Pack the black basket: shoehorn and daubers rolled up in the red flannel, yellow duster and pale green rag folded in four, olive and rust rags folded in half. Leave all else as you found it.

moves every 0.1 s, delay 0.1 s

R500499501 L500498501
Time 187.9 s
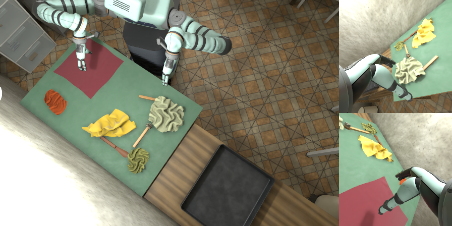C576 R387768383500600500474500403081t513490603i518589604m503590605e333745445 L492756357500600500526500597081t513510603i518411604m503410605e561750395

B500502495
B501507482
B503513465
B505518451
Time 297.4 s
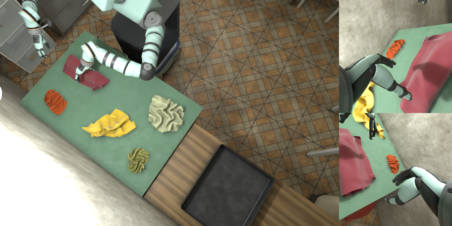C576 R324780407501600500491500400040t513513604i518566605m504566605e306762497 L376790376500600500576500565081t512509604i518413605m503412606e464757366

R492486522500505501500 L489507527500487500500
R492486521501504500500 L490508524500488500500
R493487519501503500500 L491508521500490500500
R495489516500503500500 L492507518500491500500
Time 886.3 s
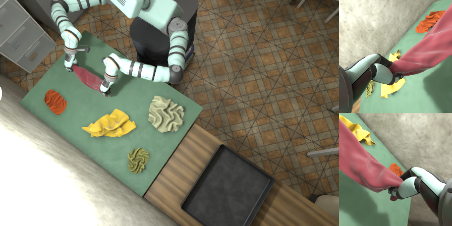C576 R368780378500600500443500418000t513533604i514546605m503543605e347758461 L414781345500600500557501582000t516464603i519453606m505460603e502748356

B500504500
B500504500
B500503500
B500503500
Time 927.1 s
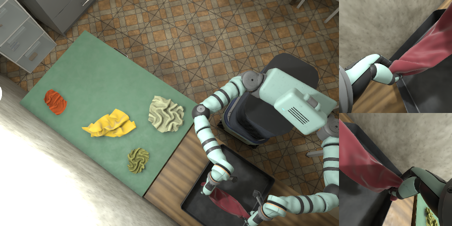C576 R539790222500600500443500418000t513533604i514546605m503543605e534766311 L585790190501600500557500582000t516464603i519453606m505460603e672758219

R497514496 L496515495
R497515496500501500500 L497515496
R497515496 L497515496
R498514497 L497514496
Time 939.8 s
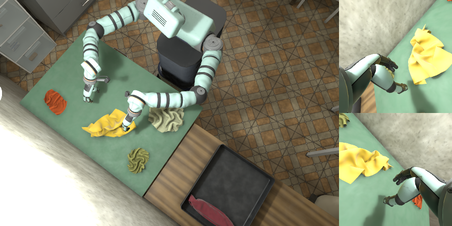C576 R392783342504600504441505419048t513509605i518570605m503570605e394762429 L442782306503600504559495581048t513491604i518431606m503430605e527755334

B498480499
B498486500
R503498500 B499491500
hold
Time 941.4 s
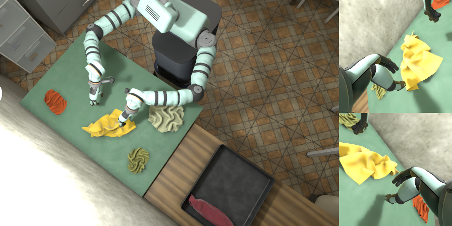C576 R403788334500600501458501409028t513520604i517560605m503562605e396766424 L439788309501600501572499570033t513483604i518438605m504437605e528760336

R522509485499492500500 L503509498499507501500
R520512485499493500500m500501500 L503512499500507501500m500499500
R517515486499494500500 L502514499500507501500
R514516489499495500500 L501516499500506500500
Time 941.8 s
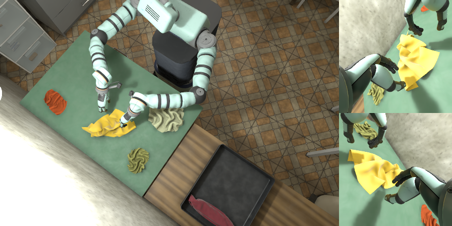C576 R412793327500600500468500405035t513515605i518563605m503563605e401770419 L440793308500600500579500561035t513484604i518437605m504437605e530764335

R511515491499496500500 L501515500500505500500
R509512492499497500500 L501512500500505500500
R508509494500497500500 L501510500500504500500
R506507497500498500500 L500507500500503500500
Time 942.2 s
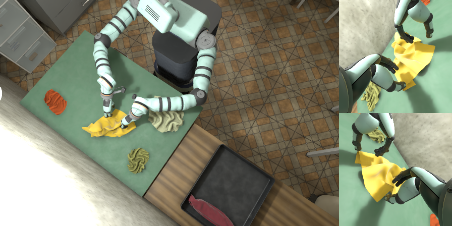C576 R416800323500600500473500404035t513515605i518563605m503564605e404773416 L440800307500600500583500555036t513485604i518436605m504437605e531769334

R504504499 L500503501
hold
hold
hold
hold
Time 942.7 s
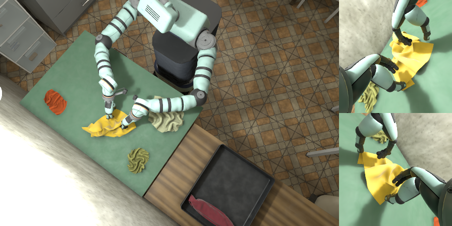C576 R417801322500600500474500403035t513515605i518563605m503564605e405774416 L440801307500600500584500554036t513485604i518436605m504437605e532769334

hold
R499498502 L499499501
hold
L500498502
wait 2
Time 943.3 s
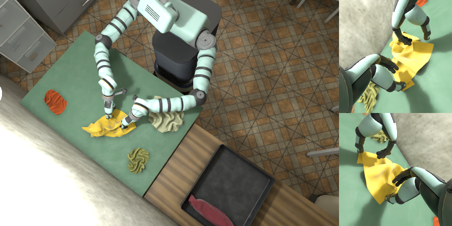C576 R416801322500600500474500403035t513515605i518563605m503564605e405774416 L439801307500600500584500554036t513485604i518436605m504437605e531769334

R501504502t500502500 L500503501
R501509503t500506499i500497500m500498500 L500509501
R501511502t500501500i500498500 L500511501
R502511502 L500511501
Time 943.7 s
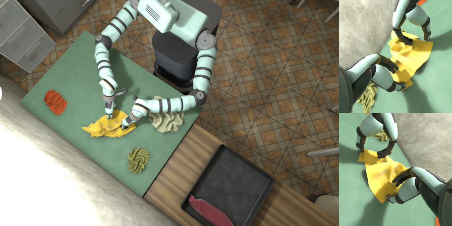C576 R417805323500600500474500403031t513519604i518562605m503562605e404776416 L439805307500600500584500554036t513485604i518436605m504437605e531771334

R502511503 L500510502
R501509503t500499500 L500509502
R501507502 L500508501
R501506502 L501506501
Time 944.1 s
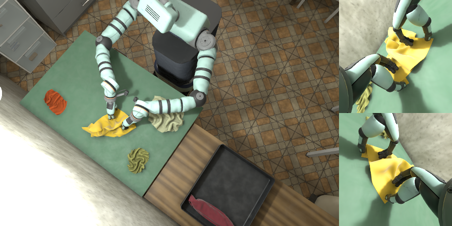C576 R417810323500600500474500404032t513517605i518561605m503562605e404779417 L439810307500600500584500554036t513485604i518436605m504437605e531774334

R501503502 L501502501
hold
hold
hold
R500502500t500502500i500497500m500498500 L501501501t500497500i500502500m500502500
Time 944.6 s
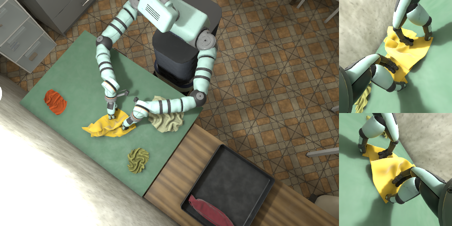C576 R417810323500600500474500403031t512518604i518561605m503562605e404779417 L439810307500600500584500554036t513485604i518436605m504436605e531774334

R500502499t500505500i500495500m500495500 L502501502t500495500i500504500m500504500
R500502499i500495500 L503501502
R499502499i500495500m500496501 L503501502t500496500m500504500
R499502499t501506500i500494500m500496501 L503501503t500497500i500505500m500504500
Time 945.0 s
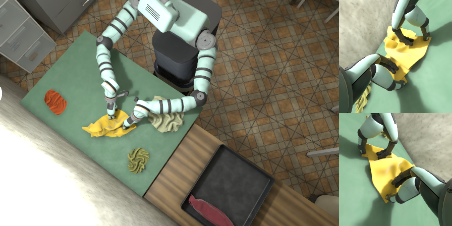C576 R417810323500600500474500403026t512519605i518557606m503558605e405779416 L440810307499600500584501554029t513480604i518437605m504440605e532774334

R499502499t501506500i500494500m500495500 L503501503t500497500m500504500
R499502499t501506500i500494500m500495500 L503501502t500497500i500505500m500504500
R499502499t500506500i500494500m500495500 L504501502t500497500i500505500m500504500
R500502499t500507499i500493499m500495500 L504501503t500497500m500504500
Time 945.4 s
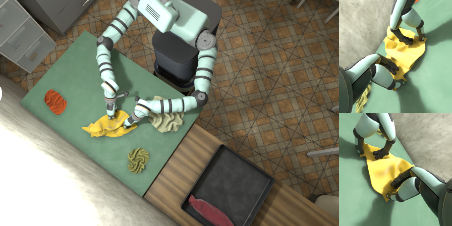C576 R417810322500600500474500403016t512523605i518551606m503552605e405779416 L441810308499600500584501554023t513477604i518439606m504444605e534774334

R500503499t500508499i500493499m500495500 L503502503t500497500i500501499m500504500
R499503499t500508499i500493499m500495500 L503502502t500497500m500504500
R499502499t501502499i500495500m500495500 L503501502t500497500m500504500
Ri500495500m500495500 Lt500497500i500499500m500504500
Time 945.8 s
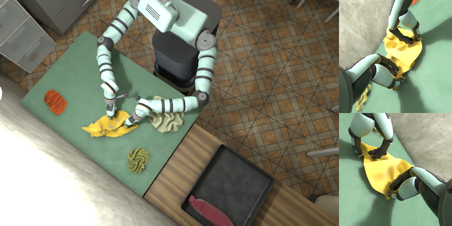C576 R417810321500600500474500403006t512527605i518544605m503547605e406779415 L442810309499600500584501554017t513474604i518440605m504448605e535774333

Ri500495499m500495500 L501501501t500497500m500505500
R500502501t501502500i500497499m500499500 Lt500497500m500502500
Rt502515496i499492497m501496498 Lt500496500m500499500
Rt503527490i498486493m501492496 Lt500496500m500499500
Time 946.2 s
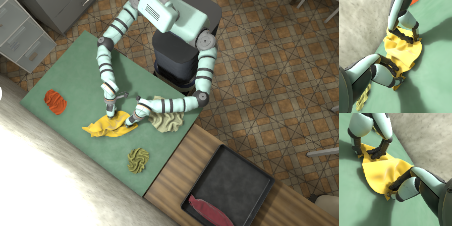C576 R417810321500600500474500403003t512526605i518539604m503544605e406779415 L442810309500600500584500554015t513472605i518439605m504449605e535774333

Rt505536482i497480488m501489494 Lt500495500
Lt500495499
Lt500494499i500499500
Ri497479487m501489494 Lt500494499
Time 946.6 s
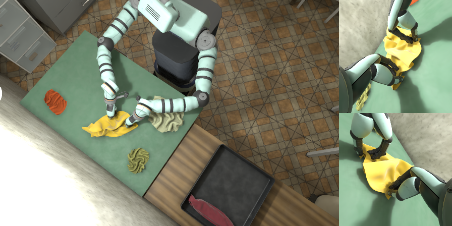C576 R417810321500600500474500403000t512529604i518540605m503542604e406779415 L442810309500600500584500554012t513469605i518439605m504448605e535774333

Rt505534482i497478487 Lt500495500
Lt500496500
L501501501t500496500
Lt500495500
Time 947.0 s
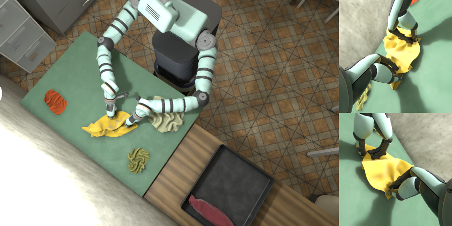C576 R417810321500600500474500403000t513529604i518540605m506541604e406779415 L442810309500600500584500554008t513464605i518439605m504448605e535774333

Lt500495499i500501501m500501500
Lt502484492i500510498m500506498
Lt504471485i499520495m500512496
Lt504468481i499523492m500514494
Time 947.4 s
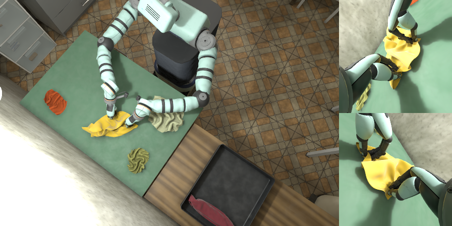C576 R417810321500600500474500403000t513529604i518540605m506541604e406779415 L442810309500600500584500554000t513457603i517444604m503449605e535774333

hold
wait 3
Lm503512495
hold
hold
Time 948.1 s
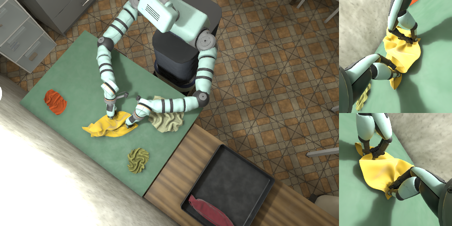C576 R417810321500600500474500403000t513529604i518540605m506541604e406779415 L442810309500600500584500554000t514456603i516444604m502451605e535774333

hold
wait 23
R499499501 L500497501t502474484i500517494m501510495
R499497501 L500493501t500490494i501512497m500505498
Lt498510500i501505500m500498500
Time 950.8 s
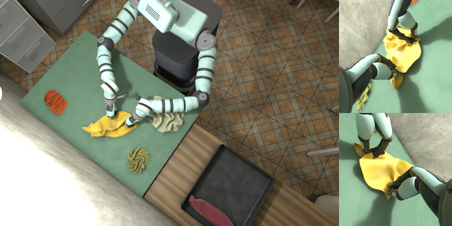C576 R417810320500600500474500403000t513529604i518540605m506541604e406779415 L442809309500600500584500554000t515456603i517445604m504452605e535774333

Lt497517501i501503501m500496500
Lt496518500i500501501m500495500
R501498502
Lt499505500m500499500
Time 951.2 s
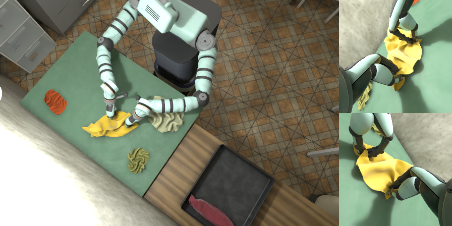C576 R416810320500600500474500403000t513530604i518540605m506541604e406778415 L442808309500600500584500554012t513472604i518448605m503448605e535773333

Lt500500501
hold
L501498502t500496500i500505500m500504500
R500497502 L502498503t500494500
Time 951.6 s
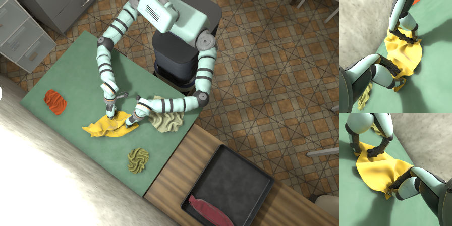C576 R416810320500600500474500403000t513530604i518540605m506541604e406778415 L442808309500600500584500554015t513475605i518448605m503447605e535773333

Li500506500m500504500
Lt500495500i500506500m500504500
L501499501t500495500i500506500m500504500
Lt500495500i500506499m500505500
